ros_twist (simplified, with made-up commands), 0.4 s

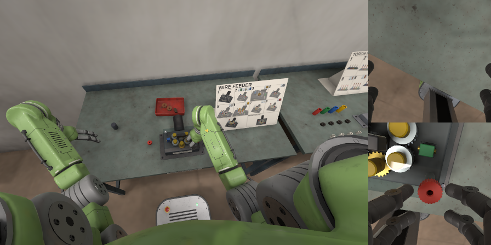R 399 -127 124, 0 0 -100, 20 -98 0, 36, tips 19 -26 146, 18 26 146, -18 26 146, -18 -26 146. L 419 423 211, 0 0 -100, 49 -87 0, 126, tips 18 74 147, 18 -74 147, -18 -74 147, -18 74 147. Base. Head -8 58. Camera 100 -9 830, 52 -8 -85, -14 -99 0

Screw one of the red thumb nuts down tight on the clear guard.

right_twist: {linear: {x: 0.003, y: -0.006, z: 0.001}, angular: {x: 0.00, y: 0.00, z: 0.38}}
right_gripper: {position: 0.036}
right_thumb: {thumb_x: 0.000, thumb_y: 0.000, thumb_z: 0.000}
right_index: {index_x: 0.000, index_y: 0.000, index_z: 0.000}
right_middle: {middle_x: 0.000, middle_y: 0.000, middle_z: 0.000}
right_ring: {ring_x: 0.000, ring_y: 0.000, ring_z: 0.000}
left_twist: {linear: {x: 0.000, y: 0.000, z: 0.000}, angular: {x: 0.00, y: 0.00, z: 0.00}}
left_gripper: {position: 0.126}
left_thumb: {thumb_x: 0.000, thumb_y: 0.000, thumb_z: 0.000}
left_index: {index_x: 0.000, index_y: 0.000, index_z: 0.000}
left_middle: {middle_x: 0.000, middle_y: 0.000, middle_z: 0.000}
left_ring: {ring_x: 0.000, ring_y: 0.000, ring_z: 0.000}
cmd_vel: {linear: {x: 0.000, y: 0.000}, angular: {z: 0.000}}
head: {pan: 0.00, tilt: 0.00}
